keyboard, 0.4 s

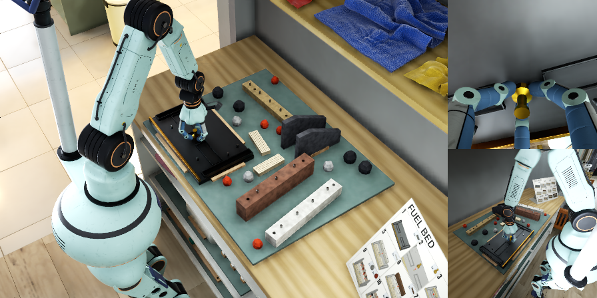R -164 1392 1413, -1 100 0, -26 0 -97, 19, tips 0 -18 146, 14 9 146, -16 9 146. Base. Camera 1436, -3 72 69, 100 5 0

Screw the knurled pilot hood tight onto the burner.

> r3 q16 z9 thumb 0 -10 3 index 12 7 4 middle -12 7 5
